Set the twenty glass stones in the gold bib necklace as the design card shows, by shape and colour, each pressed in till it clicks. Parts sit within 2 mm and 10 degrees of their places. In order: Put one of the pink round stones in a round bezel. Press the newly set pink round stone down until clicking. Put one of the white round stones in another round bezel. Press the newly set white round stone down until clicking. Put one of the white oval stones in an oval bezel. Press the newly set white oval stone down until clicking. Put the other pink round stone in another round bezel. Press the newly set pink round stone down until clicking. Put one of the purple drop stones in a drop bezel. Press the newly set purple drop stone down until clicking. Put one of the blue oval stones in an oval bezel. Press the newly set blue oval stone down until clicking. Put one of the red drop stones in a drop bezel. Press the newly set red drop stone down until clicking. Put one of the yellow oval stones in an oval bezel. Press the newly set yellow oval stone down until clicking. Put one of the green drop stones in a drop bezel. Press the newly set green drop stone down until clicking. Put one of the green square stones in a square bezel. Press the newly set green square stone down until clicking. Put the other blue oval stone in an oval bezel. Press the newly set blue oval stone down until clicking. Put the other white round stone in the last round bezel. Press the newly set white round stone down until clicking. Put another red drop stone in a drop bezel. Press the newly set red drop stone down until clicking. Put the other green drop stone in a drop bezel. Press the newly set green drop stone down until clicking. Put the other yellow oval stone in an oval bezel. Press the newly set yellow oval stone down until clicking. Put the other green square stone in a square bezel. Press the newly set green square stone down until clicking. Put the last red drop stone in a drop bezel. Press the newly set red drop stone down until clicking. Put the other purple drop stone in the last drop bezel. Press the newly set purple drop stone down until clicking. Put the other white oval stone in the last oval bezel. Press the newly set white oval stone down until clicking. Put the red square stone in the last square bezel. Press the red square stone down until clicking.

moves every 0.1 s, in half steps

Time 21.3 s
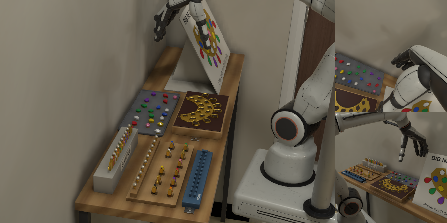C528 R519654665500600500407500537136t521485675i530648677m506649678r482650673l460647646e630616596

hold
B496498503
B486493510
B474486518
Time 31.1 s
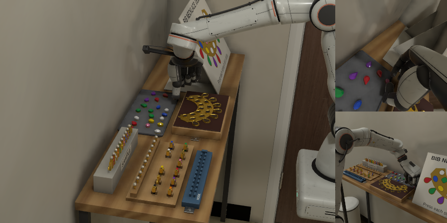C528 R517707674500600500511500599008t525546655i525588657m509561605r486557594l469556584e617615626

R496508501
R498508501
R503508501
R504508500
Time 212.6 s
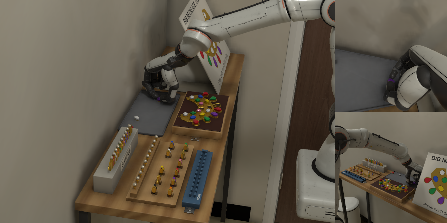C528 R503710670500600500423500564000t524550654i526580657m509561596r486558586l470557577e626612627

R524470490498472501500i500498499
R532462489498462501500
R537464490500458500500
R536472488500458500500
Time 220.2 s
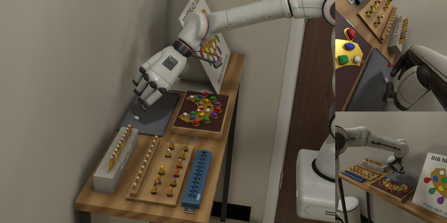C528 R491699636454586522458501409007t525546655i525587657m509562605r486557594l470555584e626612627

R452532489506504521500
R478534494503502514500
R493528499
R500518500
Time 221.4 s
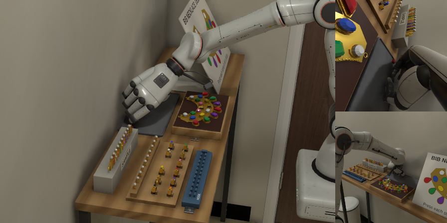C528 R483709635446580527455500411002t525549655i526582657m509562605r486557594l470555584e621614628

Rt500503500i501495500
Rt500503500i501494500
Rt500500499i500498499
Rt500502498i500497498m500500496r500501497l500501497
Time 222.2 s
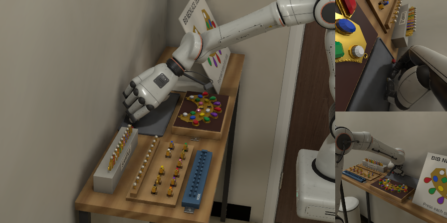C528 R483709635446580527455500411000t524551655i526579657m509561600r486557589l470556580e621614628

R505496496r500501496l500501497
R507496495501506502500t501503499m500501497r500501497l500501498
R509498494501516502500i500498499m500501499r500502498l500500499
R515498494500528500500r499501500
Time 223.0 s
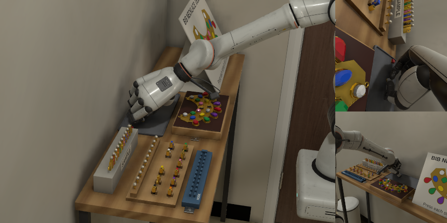C528 R488709633456580541431500427000t524551655i526578657m509562596r486558586l470557578e629611624

R508500499502514499500m500500499r500501499
R507498497501514502500r500501498l500500499
R510498498500514500500i500497499
R508498499500514500500
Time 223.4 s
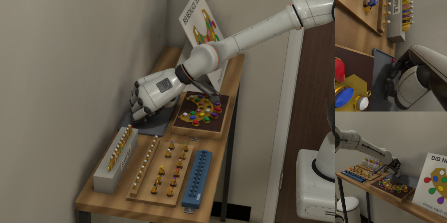C528 R489709633462580546424500436000t525551655i526578657m509562595r486559584l469557577e630611623

R507498497500512500500
R507498497500512500500
R508498499501512502500
R508500499500512500500
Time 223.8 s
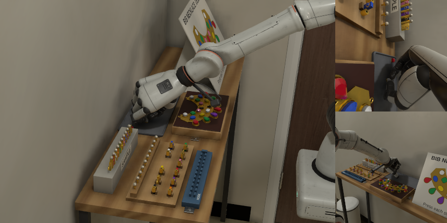C528 R491709633466580550418500443000t524551655i526578657m509562595r486559584l469557577e631611622

R506498500500514500500
R506498500500514500500
R508498499500512500500
R508498499500514500500
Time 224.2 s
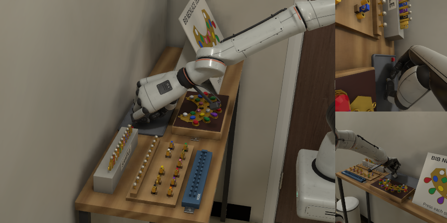C528 R493709633471580552412500452000t525551655i526578657m509562595r486559584l469557577e632611621

R508500499500516500500
R506500500501514502500
R504502500m500500499
R503502501l501500499
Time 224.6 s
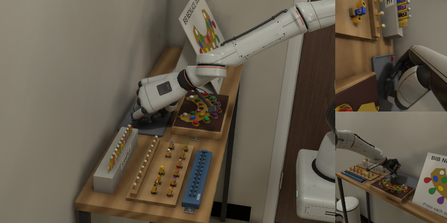C528 R494709633476580555408499460000t524551655i526578657m509562595r486559584l469557577e632611621

hold
hold
Rt500502499i500498499
Rt500501500i500499500l500500501
Rt500499500i500501500
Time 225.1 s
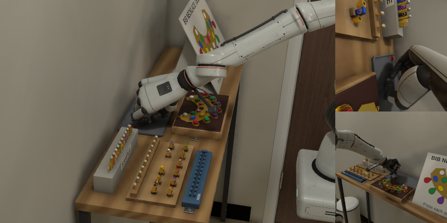C528 R494709633476580555408499460000t524551655i526578657m509562594r486559584l470557576e631611621

Rt500498500i500502500
Rt500497500i499503500
Rt500497500i499503500
Rt500495500i499508500m500500503r500499503l500499502
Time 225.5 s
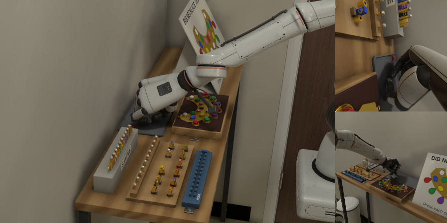C528 R494709633476580555408500460002t524548655i526581657m509562594r486559584l469557577e631611621

Rt500498500i499509500m500499507r500498506l501498504
Ri499508500m499499507r500498507l501499506
Ri500501500m499500507r500499506l501499505
R503498501497502497500i500498500m500500503
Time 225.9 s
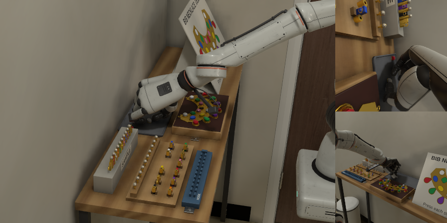C528 R494709633476580555408500460007t524547655i525589657m509561603r486557592l470555583e631611621

R501498502489504494500m500500503l500500502
R501498502479506491500m500500502r500500501
R499496503475508491500i500498500
R499496503475508491500i500499500
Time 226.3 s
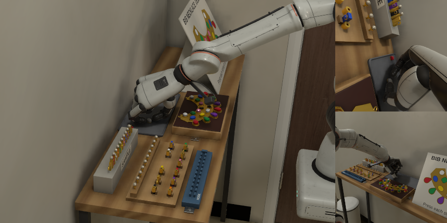C528 R494710632484589543406500465006t524547655i525587657m509561605r486557593l470556584e630611621

R501496502472508490500m500501501
R501498502470508489500
R501498504462510487500
R501498504456512487500
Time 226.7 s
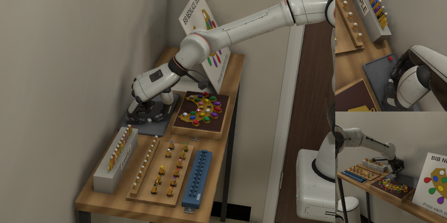C528 R495710631495598519404501471006t524547655i525587657m509562605r486557593l470556584e626612623

R499496503460512490500
R499498503468508491500
R501500502483504494500
hold
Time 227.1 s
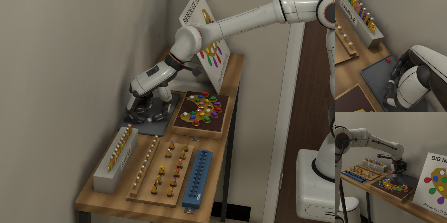C528 R494710630500600500403500475006t524547655i525587657m509562605r486557593l470556584e622613626

R503498501
hold
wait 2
R503492501500490500500
R501488504500478500500
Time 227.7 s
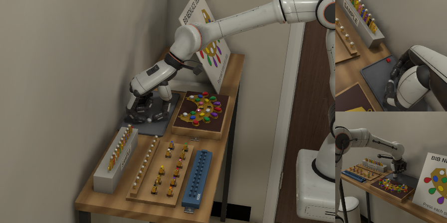C528 R495709630500600500405500470006t524547655i525587657m509562605r486557593l470556584e621613626

R501492504498468501500
R501498504498460501500
R502500506500464500500
R501498504499474498500
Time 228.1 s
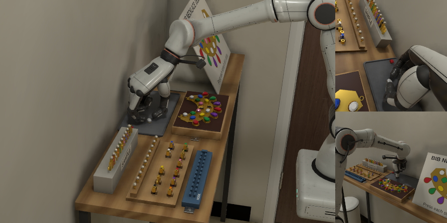C528 R494709631499600501416500446006t524547655i525587657m509562605r486557593l470556584e617615629

R503498501497486499500
hold
hold
hold
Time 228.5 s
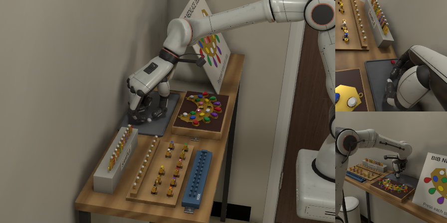C528 R494708631500600500418500443006t524547655i525587657m509562605r486557593l470556584e615616630

R501506502500502500500t501504500i501494500
R500510500500504500500
R502508499t500504500
Rt500503500i501494500
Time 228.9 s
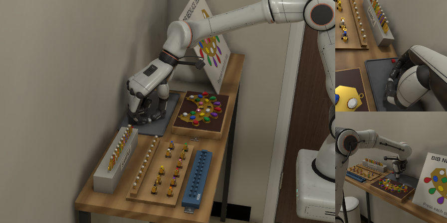C528 R494710631500600500417500444000t524551655i526582657m509562605r486557593l470556584e615616630

Rt500503500
Rt500499499i500499499
Rt500501498i500498497m500500497r499500498l500500498
Rm500499495r500500496l501500496
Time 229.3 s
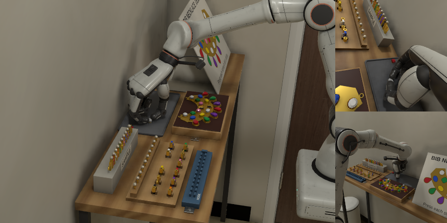C528 R494710631500600500417500444000t524551654i526579656m509562604r486557592l470556583e615616630

Rt500503499i500497499r500500496
Rm500500495r500500496l501501496
R503496501500502500500m500500495r500500496l500501496
R516486507500506500500r500501496
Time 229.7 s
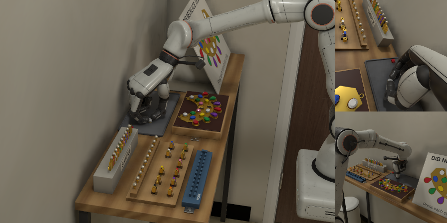C528 R495710631500600500416500446000t524551654i526579656m509562597r486557587l470557578e615616630

R535472512500512500500t501503499m500501496l500501497
R565450521500522500500r499502498
R589434529500532500500
R604426534500536500500
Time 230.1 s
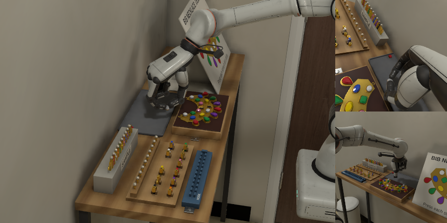C528 R510698637499600499407499463000t524551654i526579657m509563594r486559584l469558576e632611626

R606432533502536499500
R609454534501538497500
R609482534500538496500
R593520532502532495500
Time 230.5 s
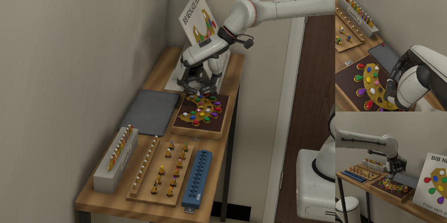C528 R534691644498600499400498491000t524551654i526579657m509563594r486559584l469558576e660611616

R570546524502524495500
R542552513500514496500
R517540506501506497500
R503524503
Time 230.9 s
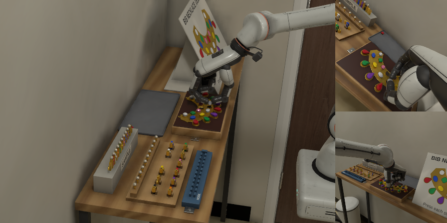C528 R542701646499600499400499501000t524551654i526579657m509563594r486559584l469558576e668612612

hold
hold
hold
R501502502
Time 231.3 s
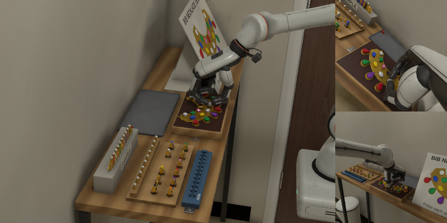C528 R542701646500600500400500501000t524551654i526579657m509563594r486559584l469558576e668612613

R500504504
R500504504
R501504502
hold
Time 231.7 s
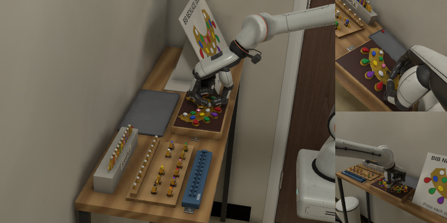C528 R542702647500600500400500501000t524551654i526579657m509563594r486559584l469558576e667612613

R501502502
hold
hold
hold
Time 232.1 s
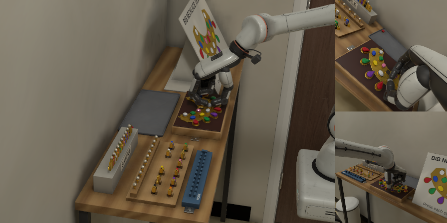C528 R542703647500600500400500501000t525551654i526579657m509563594r486559584l469558576e667612613

hold
Rm500500501l501500501
Rm500500502r500500501
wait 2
Rt500501500i500499500
Rt500499500i500499500m500500499r500500499
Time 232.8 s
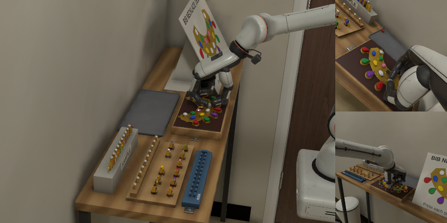C528 R542703647500600500400500501000t525551654i526579657m509563596r486559585l470558577e667612613

Ri500501500
Rt500498500i500502500
Rt500497500i500503500
Rt500495500i499507500m500500503r500500503l500499502
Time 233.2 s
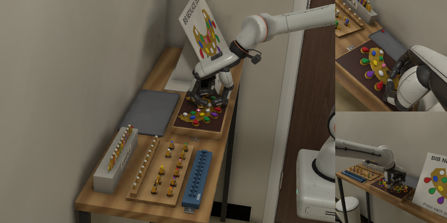C528 R542703647500600500400500501002t524549654i526581657m509562595r486559585l470557577e667612613

Rt500497500m500498505r500498504
Rt500499500m500498506r500497505l500500504
R500500500m500498505r500498504l500500504
Rm500500503r500500503l500500502
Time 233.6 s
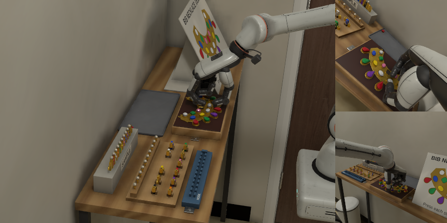C528 R542703647500600500400500501005t524547654i525586657m509560602r486556591l469557582e667612613

R501496502m499501503r500501502l500500502
R501488502r500501502l501500502
R496482501501500504500m500501502r500501502
R491486499499500509500m500501502l501499501
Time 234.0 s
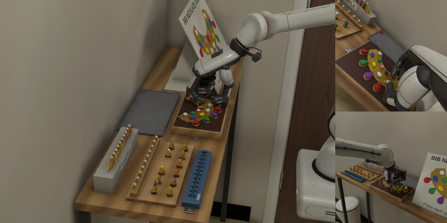C528 R541700647498600500400498501006t524547654i525587657m509561604r486557593l470557584e668612613

R487492499499498513500l500499501
R485498500500500517500
R489504500499500513500
R496512501
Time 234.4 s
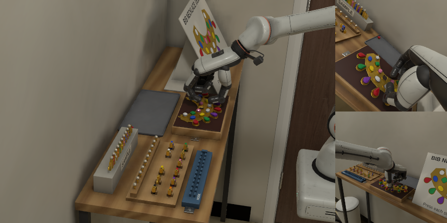C528 R538700647488599500401488500006t524547654i525587657m509562605r486557594l469556584e669613612

R498516501
R500516500
R502520499t500499502
R502522499
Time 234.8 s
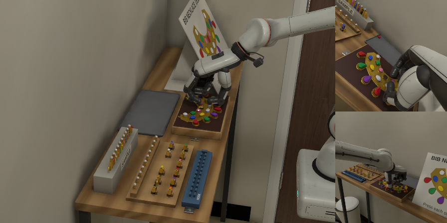C528 R538702647488599500401488500004t525549652i525587657m509562605r486557594l469556584e668612612

R500522500t500497504
Rt500496505
hold
Rt499495506
Rt499495507
R499512498t499494507
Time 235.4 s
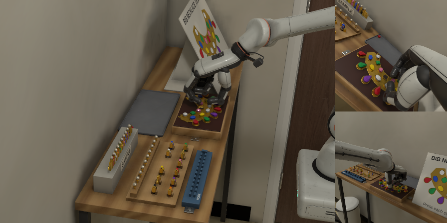C528 R538702647488599500401488500004t525549652i525587657m509562605r486557594l469556584e668612612

R499500498t499494507
R494492496500504494500t499493506
R484490491500512483500t499493505
R471488486496520480500t499495502
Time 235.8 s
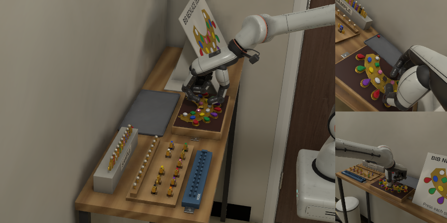C528 R536700646495600499400495505009t524543659i525587657m509562605r486557594l469556584e666612614

R458488482496528489500t500501498
R454490477497534499500t501504496
R454492476499536503500t501504496
R453494474497536503500t500503497
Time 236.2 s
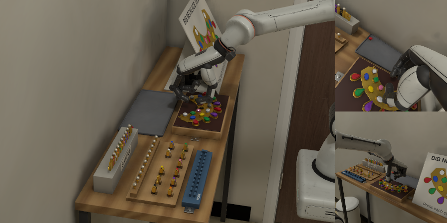C528 R527698642500600497404501529007t524545656i525587657m509562605r486557594l469556584e659610619

R451498474497538503500
R451500474497538503500
R451500474497538503500
R445502470496544506500
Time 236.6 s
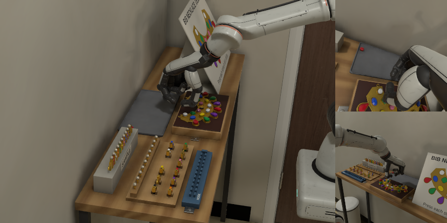C528 R516698636497600494417501556006t524547654i525587657m509562605r486557594l469556584e649609621

R436504465496550506500
R433506462496552506500
R429516462496556506500
R423524458496560506500
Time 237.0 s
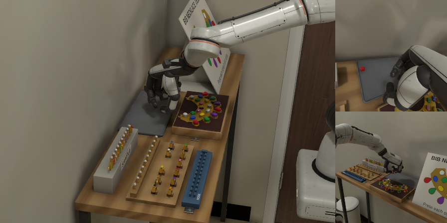C528 R500700628490599493447500584006t524547654i525587657m509562605r486557594l469556584e628611619

R425532457499560507500
R429536457499558507500
R443536465498546505500
R461528479499530503500
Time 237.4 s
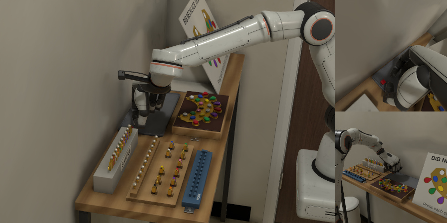C528 R484707619484599498486500599006t524547654i525587657m509562605r486557594l469556584e603622611

R482514492499514503500
R495504498499504503500
hold
hold
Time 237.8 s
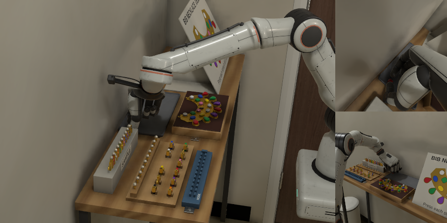C528 R482709618483598499493500600006t524547654i525587657m509562605r486557594l469556584e598625610

R503498501
hold
hold
R503496503
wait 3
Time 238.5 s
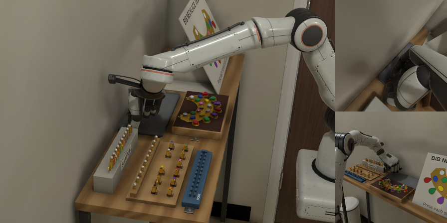C528 R482709618483598499493500600006t524547654i525587657m509562605r486557594l469556584e599624610

R503506501t500502500i500496500
R503510501t500504500i500495500
R501508502i500495500
Rt501503500i501495500
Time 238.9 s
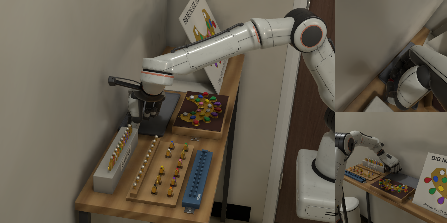C528 R482710618482598499493500600001t524550654i525583657m509562605r486557594l469556584e598625610

Rt501503501i501494500
Rt500499500i500499499
Rt500501499i500497498m500500498r500500498l501500498
R503502501m500500495r500500496l501501496
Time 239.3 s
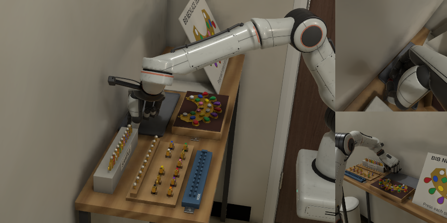C528 R482710618482598499493500600000t524550654i526581657m509562605r486557593l470556584e598625610

Rt501503499i501497499r500500496
Rm500500495r500500496l501501496
R505498502m500500496r500500496l500501497
R514490507500492500500m500500496r500500496l500501497
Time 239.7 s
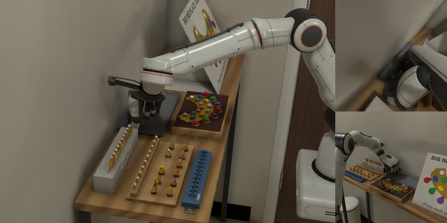C528 R482710618483598499493500600000t525550654i527580656m509562598r486557588l470557579e599624610

R528480515500480500500m500501496r500501497l500501497
R547462526500466500500
R565454534500456500500t500503499r499502498
R576452538498450501500
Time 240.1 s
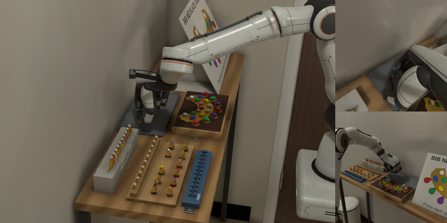C528 R491704623484599495469500595000t525551654i527580656m509563594r486558585l470558576e615615615

R576456538498448501500
R576458538500446500500
R571468536500452500500
R565478532499458498500
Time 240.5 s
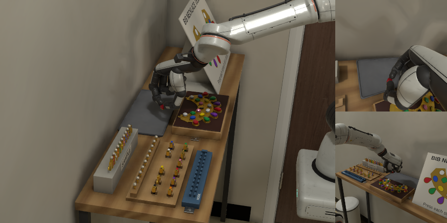C528 R508696631486598489434500575000t525551654i526580657m509563594r486559584l469558576e643610621

R559484530499460498500
R557488529500460500500
R552496529500462500500
R549504526499466498500
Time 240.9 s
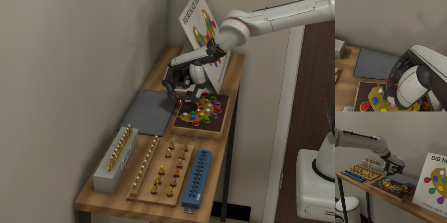C528 R520694636491598485414500551000t525551654i526580657m509563594r486559584l469558576e657610620

R546508524499468498500
R546508523499468498500
R546514523499468498500
R546524523499468498500
